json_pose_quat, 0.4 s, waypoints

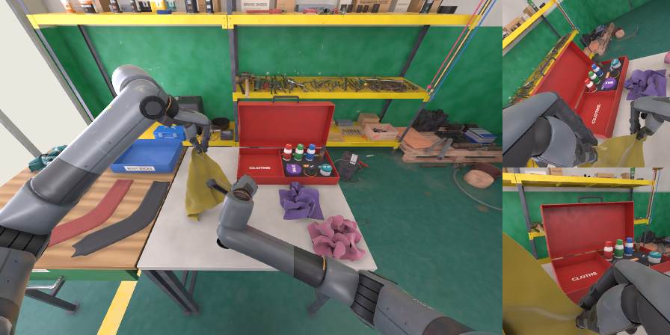R 584 59 954, 48 42 -77, 75 -66 11, 0, tips 16 42 124, 24 51 125, 6 50 125, -14 43 57. L 585 148 1134, 0 1 -100, -71 70 0, 0, tips 16 -39 125, 24 -52 125, 6 -50 125, -14 -43 56. Base. Head 0 42. Camera 134 0 1462, 74 0 -67, 0 -100 0
{"right": {"position": [0.584, 0.059, 0.954], "rotation": [0.092, -0.849, -0.404, -0.327], "gripper": 0.000, "thumb": [0.016, 0.042, 0.124], "index": [0.024, 0.051, 0.125], "middle": [0.006, 0.050, 0.125], "ring": [-0.014, 0.043, 0.057]}, "left": {"position": [0.585, 0.148, 1.134], "rotation": [0.002, -0.387, 0.922, 0.002], "gripper": 0.000, "thumb": [0.016, -0.039, 0.125], "index": [0.024, -0.052, 0.125], "middle": [0.006, -0.050, 0.125], "ring": [-0.014, -0.043, 0.056]}, "base": [0.000, 0.000, 0.000], "head": [0.001, 0.734]}

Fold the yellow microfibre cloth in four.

{"right": {"position": [0.578, 0.045, 0.972], "rotation": [0.079, -0.827, -0.477, -0.286], "thumb": [0.023, 0.079, 0.104], "index": [0.022, 0.030, 0.115], "middle": [0.006, 0.033, 0.114]}, "left": {"position": [0.578, 0.162, 1.136], "rotation": [0.004, -0.352, 0.936, 0.006], "thumb": [0.023, -0.080, 0.103], "index": [0.022, -0.029, 0.114], "middle": [0.006, -0.033, 0.114], "ring": [-0.013, -0.042, 0.056]}, "head": [-0.001, 0.734]}
